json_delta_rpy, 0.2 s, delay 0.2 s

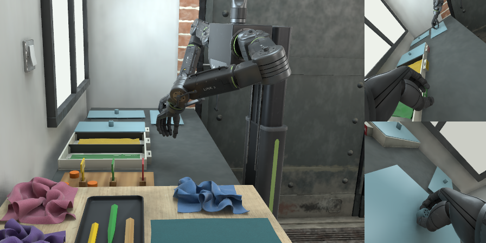R 244 -430 24, 0 0 -100, 99 -16 0, 14, tips 13 26 104, 19 52 105, 6 53 105, -8 34 52, -17 33 47. L 376 233 112, -8 -3 -100, -32 95 0, 18, tips 13 -24 104, 17 -55 105, 4 -55 105, -11 -55 102, -23 -56 92. Base. Camera 705 1534 501, -26 -93 -25, -96 26 3

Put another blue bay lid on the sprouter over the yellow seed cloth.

{"right": {"position": {"x": 0.1, "y": -0.6, "z": 2.6}, "grip": 0.00, "thumb": {"thumb_x": 0.0, "thumb_y": -6.4, "thumb_z": 2.2}, "index": {"index_x": 1.2, "index_y": 3.2, "index_z": 1.2}, "middle": {"middle_x": -0.2, "middle_y": 3.1, "middle_z": 1.1}, "ring": {"ring_x": 0.1, "ring_y": 0.9, "ring_z": -1.5}, "little": {"little_x": -0.4, "little_y": 1.2, "little_z": -1.0}}}
